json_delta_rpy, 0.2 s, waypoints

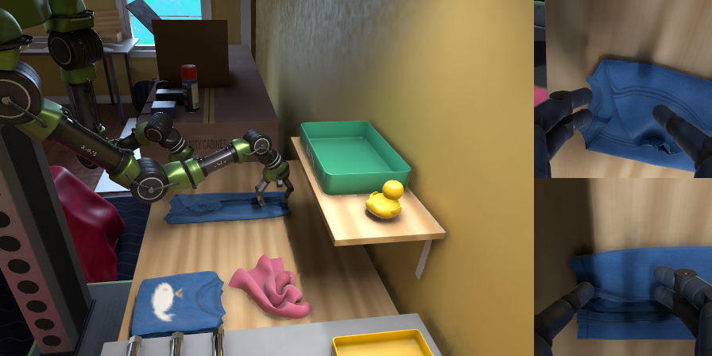R 695 -12 60, -4 1 -100, -99 -10 4, 59, tips 0 -38 145, 12 38 147, -12 38 147. L 383 86 76, -6 -1 -100, 99 11 -6, 59, tips 0 38 145, 12 -38 146, -12 -38 146. Base. Camera 528 -1041 776, 12 85 -51, 99 -12 2

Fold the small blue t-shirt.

{"right": {"position": {"x": 5.1, "y": -0.7, "z": -0.8}, "rotation": {"roll": 0.4, "pitch": -0.4, "yaw": 0.0}, "grip": 0.44, "thumb": {"thumb_x": 0.0, "thumb_y": 3.1, "thumb_z": 0.0}, "index": {"index_x": 0.0, "index_y": -2.5, "index_z": 0.0}, "middle": {"middle_x": 0.0, "middle_y": -2.3, "middle_z": -0.1}}, "left": {"position": {"x": 51.4, "y": 11.0, "z": 3.8}, "rotation": {"roll": -0.5, "pitch": -1.0, "yaw": -1.0}, "grip": 0.43, "thumb": {"thumb_x": 0.0, "thumb_y": -3.6, "thumb_z": 0.0}, "index": {"index_x": 0.0, "index_y": 3.1, "index_z": 0.0}, "middle": {"middle_x": 0.0, "middle_y": 2.9, "middle_z": 0.0}}, "base": {"forward": 0.1, "left": 0.0, "turn_left": 0.0}}
